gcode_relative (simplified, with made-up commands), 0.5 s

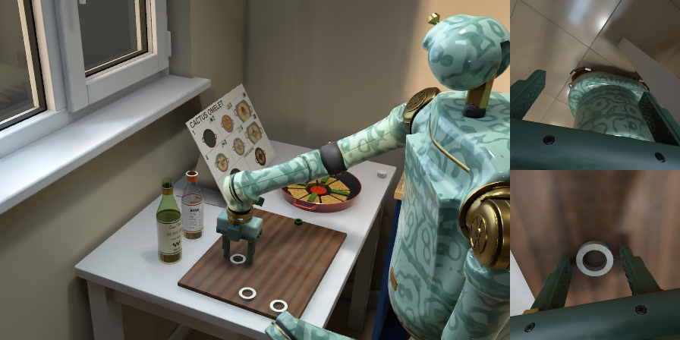R 494 -245 792, 1 -1 -100, -95 32 -1, 56. L 377 165 709, 0 0 -100, 0 -100 0, 110. Base. Camera 442 931 1662, 1 -89 -46, -100 -4 4

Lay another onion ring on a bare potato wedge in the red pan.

T1 G91 G1 X0.7 Y0.0 Z-2.9 A0.0 B0.2 C0.0 S38.2
